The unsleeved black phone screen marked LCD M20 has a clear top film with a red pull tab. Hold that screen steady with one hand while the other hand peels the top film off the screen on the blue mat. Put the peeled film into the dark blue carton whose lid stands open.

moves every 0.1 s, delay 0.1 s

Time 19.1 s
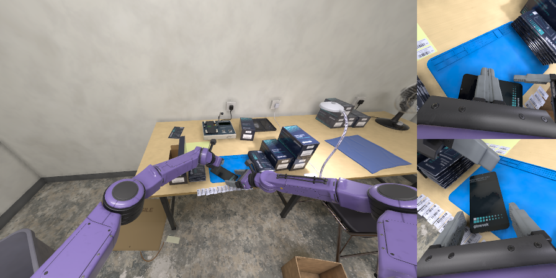C537 R528657374437556554564500576082e609579292 L518647393553570548576486437000e442586300

R500501500500500500494
hold
R500501500500500500494
hold
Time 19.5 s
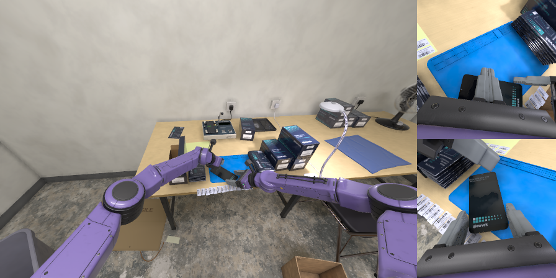C537 R528657374437556554564499577072e609579292 L518647393553570548576486437000e442586300

R500501500499500500494
hold
hold
hold
L500497500
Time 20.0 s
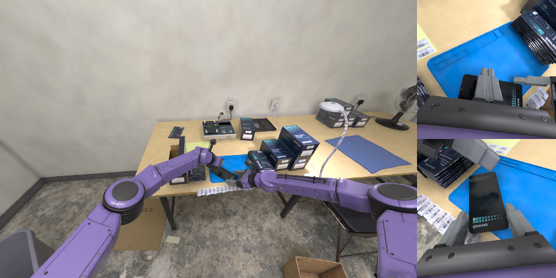C537 R528657374437556554564499577071e609579292 L518647393553570548576486437000e442586300

L499493500
L499489500500500502500
L500487500501500503500
L501485499502501504500
